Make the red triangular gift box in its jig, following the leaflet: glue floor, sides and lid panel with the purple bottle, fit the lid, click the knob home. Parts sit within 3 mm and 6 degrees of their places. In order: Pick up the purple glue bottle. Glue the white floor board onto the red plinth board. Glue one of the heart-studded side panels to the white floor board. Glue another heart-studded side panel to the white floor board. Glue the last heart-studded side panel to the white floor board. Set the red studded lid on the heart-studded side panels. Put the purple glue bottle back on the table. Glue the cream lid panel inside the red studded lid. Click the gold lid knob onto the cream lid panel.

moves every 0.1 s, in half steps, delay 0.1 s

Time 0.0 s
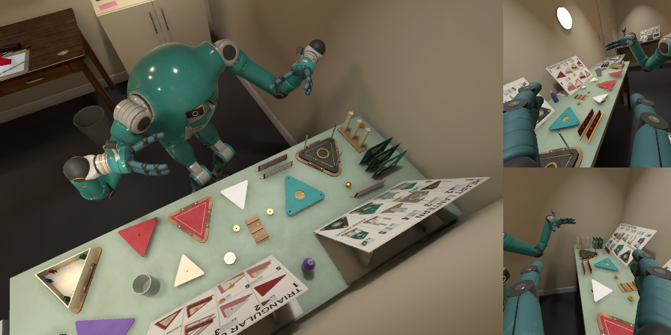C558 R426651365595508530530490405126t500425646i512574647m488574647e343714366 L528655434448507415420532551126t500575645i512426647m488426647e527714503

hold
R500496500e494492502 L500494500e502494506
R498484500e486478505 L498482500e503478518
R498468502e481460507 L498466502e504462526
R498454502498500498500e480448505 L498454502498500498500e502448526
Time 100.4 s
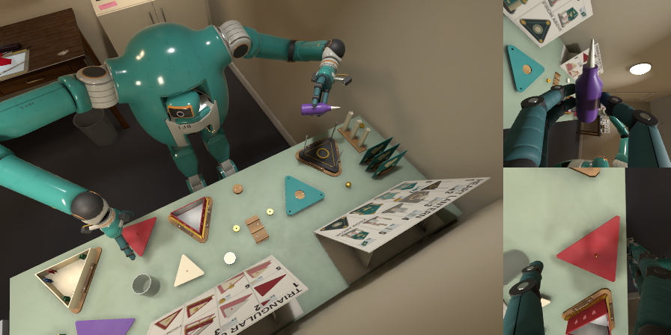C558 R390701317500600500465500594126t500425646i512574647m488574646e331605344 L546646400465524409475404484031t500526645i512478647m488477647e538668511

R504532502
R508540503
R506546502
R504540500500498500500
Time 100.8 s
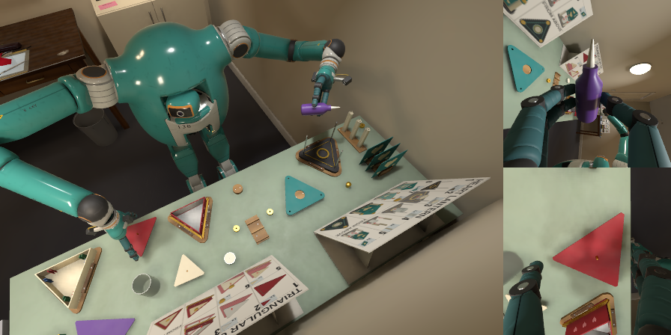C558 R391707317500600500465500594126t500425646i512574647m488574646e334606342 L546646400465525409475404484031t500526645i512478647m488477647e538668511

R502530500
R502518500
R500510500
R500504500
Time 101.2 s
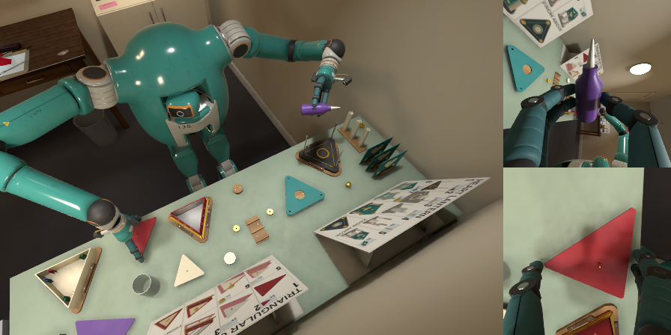C558 R392714318500600500464500593126t500425646i512574647m488574646e337610339 L546646400465525409475404484031t500526645i512478647m488477647e538668511

hold
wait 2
Rt500504499i500496500m500495500
Rt500505499i500495500
Ri500495500m500495500
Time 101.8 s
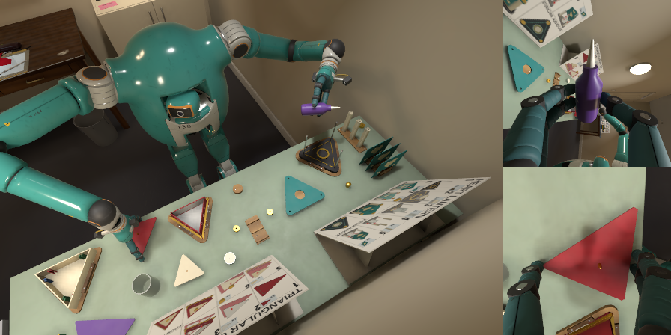C558 R392714318500600500464500593126t500427646i512571647m488571647e337610339 L546646400465524409475404484031t500526645i512478647m488477647e538668511

Rt500501500i500495500m500495500
Rt500502501i500499500m500499500
Rt500506502i500498501m500498501
Ri500499501
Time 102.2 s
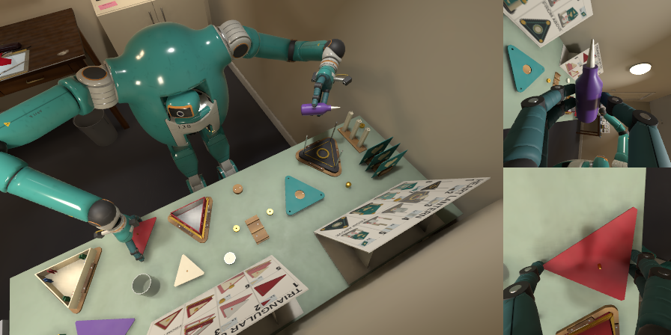C558 R392714318500600500464500593123t500428645i512568646m488568646e337610339 L546646400465524409475404484031t500526645i512478647m488477647e538668511

Rt500506501i500496501m500496501
Rt500505501i500495501m500495501
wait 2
R500488498
R500472500
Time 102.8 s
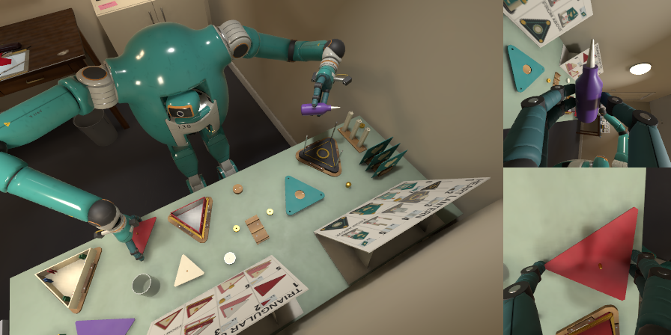C558 R392714318500600500464500593121t500430645i512568647m488568646e337610339 L546646400465524409475404484031t500526645i512478647m488477647e538668511

R506456502
R514446507
R535440513500498500500e506476502
R557442520500496500500e525476492
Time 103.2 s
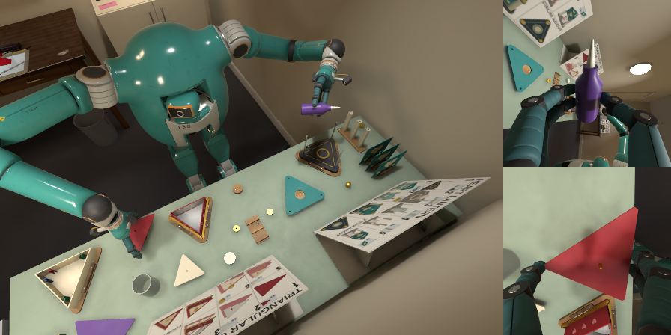C558 R393706318500600500464500593121t500430645i512568647m488568646e335607341 L546646400465524409475404484031t500526645i512478647m488477647e538668511

R578452528500496500500e548480479
R594460533500494500500e562482472
R600474537502494500500e578488467
R604480535500494500500e584488470
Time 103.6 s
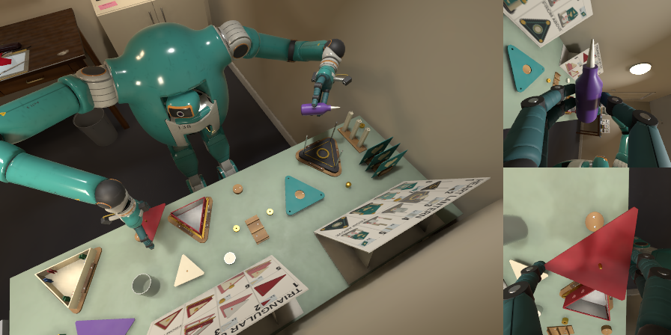C558 R409695324500600500461500592121t500430645i512568647m488568646e344602338 L546646400465525409475404484031t500526645i512478647m488477647e538668511

R604490537500494500500e594494473
R604494537500494498500e598496479
R602504537502494498500
R598510535500494500500
